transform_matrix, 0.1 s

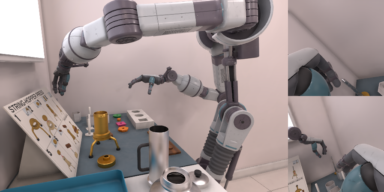R 472 -79 1030, 38 76 -53, 92 -25 30, 119, tips 21 -14 152, 30 130 154, 6 130 155. L 913 104 1034, 21 2 -98, -81 56 -16, 27, tips 22 -34 153, 30 -82 155, 6 -82 155. Base. Camera 261 1010 1192, 16 -97 -19, -99 -17 -1
right matrix: -0.100 0.920 0.378 0.472 0.598 -0.248 0.762 -0.079 0.795 0.303 -0.525 1.030; gripper: 0.119; thumb: 0.021 -0.014 0.152; index: 0.030 0.130 0.154; middle: 0.006 0.130 0.155
left matrix: -0.543 -0.814 0.208 0.913 -0.829 0.558 0.018 0.104 -0.131 -0.162 -0.978 1.034; gripper: 0.027; thumb: 0.022 -0.034 0.153; index: 0.030 -0.082 0.155; middle: 0.006 -0.082 0.155
base: 0.000 0.000 0.000

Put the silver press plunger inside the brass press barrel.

right matrix: -0.101 0.921 0.378 0.472 0.597 -0.248 0.763 -0.079 0.796 0.302 -0.525 1.030
left matrix: -0.389 -0.896 0.216 0.937 -0.910 0.410 0.062 0.087 -0.144 -0.172 -0.974 1.034; gripper: 0.028; middle: 0.006 -0.081 0.154
